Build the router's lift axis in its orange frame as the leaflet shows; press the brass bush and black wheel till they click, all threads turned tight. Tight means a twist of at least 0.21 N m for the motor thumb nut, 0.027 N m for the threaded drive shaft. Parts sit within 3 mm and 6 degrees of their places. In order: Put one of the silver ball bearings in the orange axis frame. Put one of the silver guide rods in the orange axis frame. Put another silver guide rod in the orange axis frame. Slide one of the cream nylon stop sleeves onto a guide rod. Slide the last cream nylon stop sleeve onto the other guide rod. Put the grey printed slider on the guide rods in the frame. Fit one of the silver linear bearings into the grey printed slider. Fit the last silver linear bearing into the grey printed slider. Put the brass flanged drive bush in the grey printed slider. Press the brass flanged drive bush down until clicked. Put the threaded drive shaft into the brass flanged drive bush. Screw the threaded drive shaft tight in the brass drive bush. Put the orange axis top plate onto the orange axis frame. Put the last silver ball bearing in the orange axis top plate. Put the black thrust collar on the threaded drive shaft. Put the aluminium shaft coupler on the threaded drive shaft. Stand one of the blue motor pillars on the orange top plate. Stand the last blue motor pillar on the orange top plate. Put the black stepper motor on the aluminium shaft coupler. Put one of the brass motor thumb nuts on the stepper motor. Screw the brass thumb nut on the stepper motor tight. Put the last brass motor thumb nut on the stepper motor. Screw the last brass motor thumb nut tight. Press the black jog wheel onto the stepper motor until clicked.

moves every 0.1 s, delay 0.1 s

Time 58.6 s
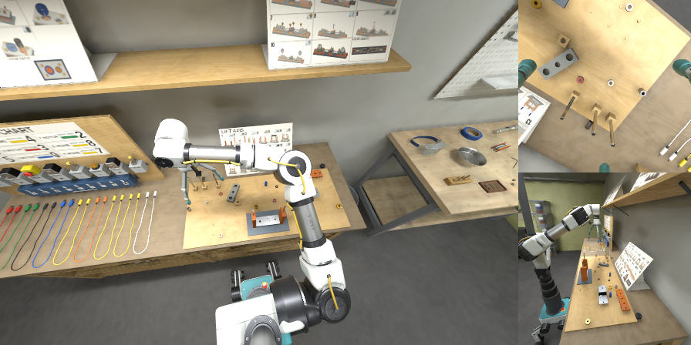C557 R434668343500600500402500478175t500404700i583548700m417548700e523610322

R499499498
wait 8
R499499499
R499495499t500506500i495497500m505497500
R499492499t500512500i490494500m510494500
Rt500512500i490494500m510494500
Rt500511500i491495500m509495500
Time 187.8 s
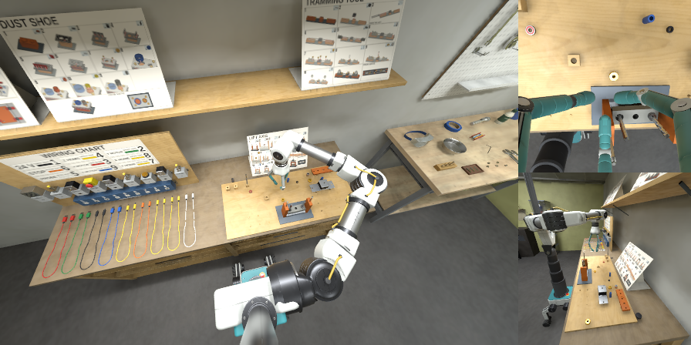C557 R524716369507600498594493466027t500480699i517510699m483510699e601648330

R425510538502530502500
R425510538502530502500
R425510538502530502500
R424510538502530502500
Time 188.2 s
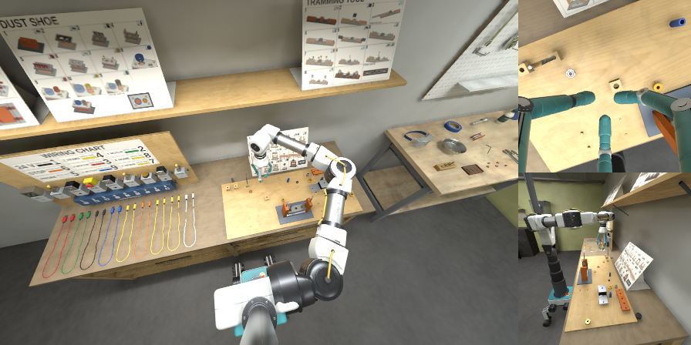C557 R499719382504600497576495435027t500480699i517510699m483510699e578648343

R425510537503531502500
R425512537503531502500
R427515537503532502500
R433525534503531501500
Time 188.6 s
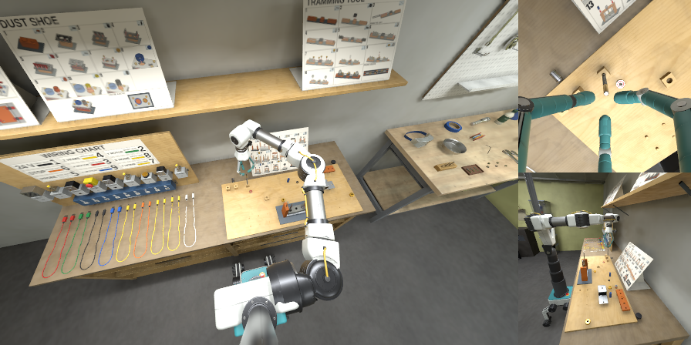C557 R473723395502600497549497413027t500480699i517510699m483510699e551651349

R441535529503528501500
R455546522503520501500
R468553516503511501500
R482557510
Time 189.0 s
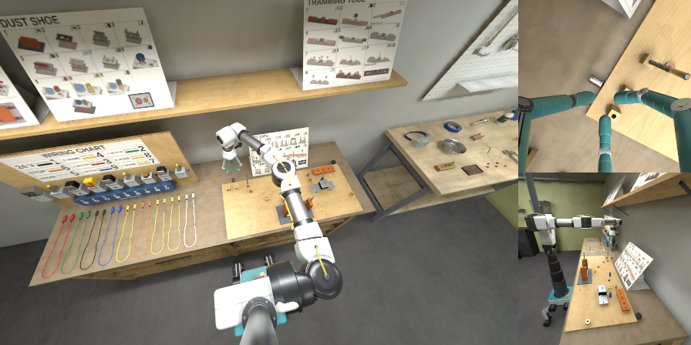C557 R455736405500600498521498402027t500480699i517510699m483510699e524657347

R491557505
R496547502
R499535500
R499520499
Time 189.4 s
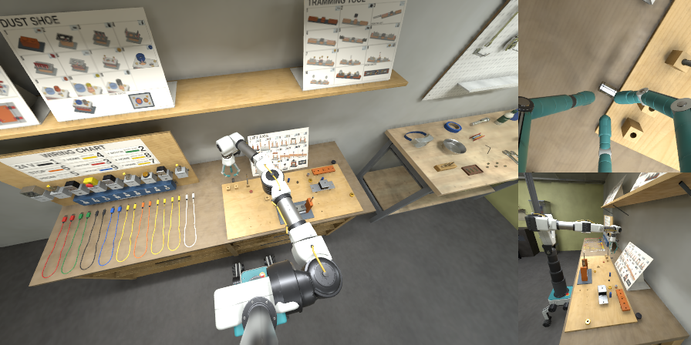C557 R451754407500600499519499402027t500480699i517510699m483510699e514668343

hold
hold
R500500498
hold
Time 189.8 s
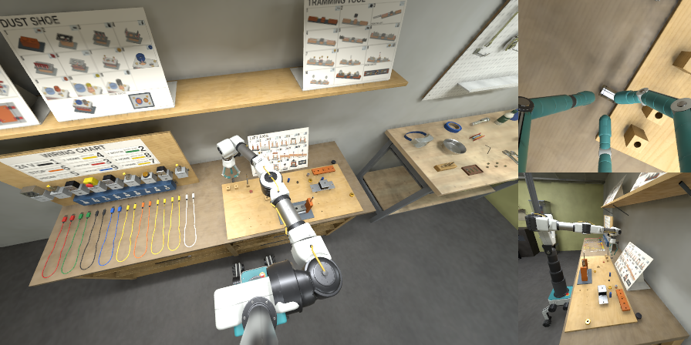C557 R451757407500600500519500402027t500480699i517510699m483510699e512671343

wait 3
R501498497
hold
hold
R500499498
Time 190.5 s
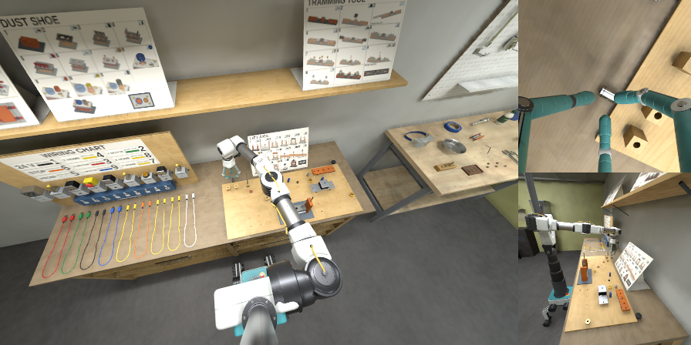C557 R451757407500600500519500402027t500480699i517510699m483510699e513671343

hold
hold
hold
R500509498t500495500i505502500m495502500
R499519499500499500500
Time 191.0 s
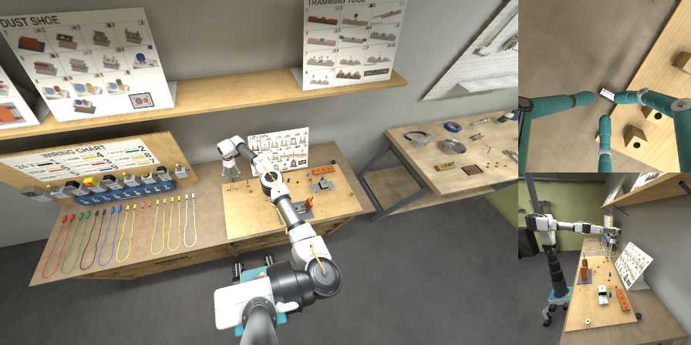C557 R451758407500600500519500402027t500480699i517510699m483510699e513671343

R499525499500498500500
R498525499
R499522498
R500518497
